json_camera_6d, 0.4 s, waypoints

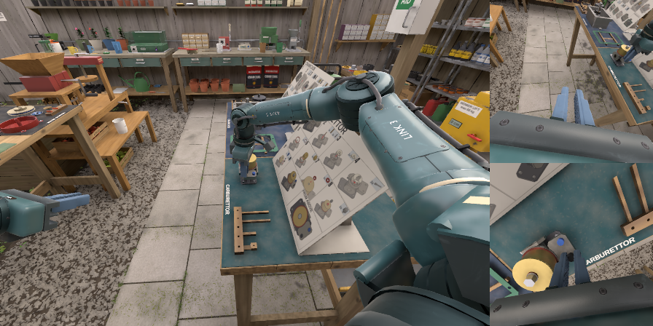R -1 31 692, 0 79 61, -26 59 -76, 11. L -355 77 424, 22 -3 97, 96 17 -22, 12. Base. Camera 512, 0 -79 -61
{"right": {"position": [-0.001, 0.031, 0.692], "rotation": [0.965, 0.160, -0.210, -0.264, 0.593, -0.761], "gripper": 0.011}, "left": {"position": [-0.355, 0.077, 0.424], "rotation": [0.155, -0.986, -0.062, 0.962, 0.165, -0.217], "gripper": 0.012}, "base": [0.000, 0.000, 0.000]}

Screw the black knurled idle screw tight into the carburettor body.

{"right": {"position": [-0.001, 0.029, 0.691], "rotation": [0.929, 0.225, -0.295, -0.371, 0.571, -0.732], "gripper": 0.000}, "left": {"position": [-0.355, 0.077, 0.424], "rotation": [0.148, -0.987, -0.061, 0.962, 0.158, -0.222], "gripper": 0.012}, "base": [0.000, 0.000, 0.000]}
